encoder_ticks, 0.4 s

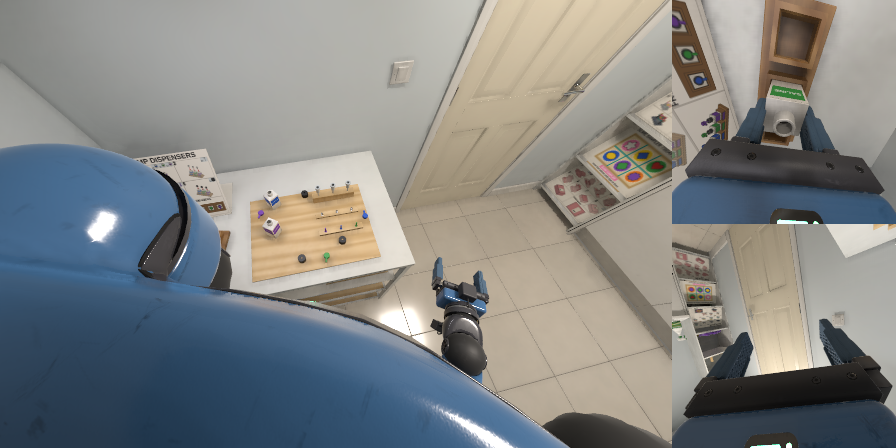R joints -3 -42 143 -1 -30 1, 392 -202 315, 94 4 -34, -4 100 0, 94. L joints 75 35 52 0 -87 38, 219 751 109, 0 0 -100, -92 -39 0, 47. Torso joints 800. Base. Camera 90 27 908, 44 19 -88, 40 -92 0
2016,1567,3671,2034,1702,2063,94,2906,2443,2641,2046,1062,2477,47,800,0,0,2048

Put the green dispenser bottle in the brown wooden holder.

2016,1567,3671,2034,1702,2062,94,2906,2454,2588,2047,1104,2477,38,800,0,0,2048
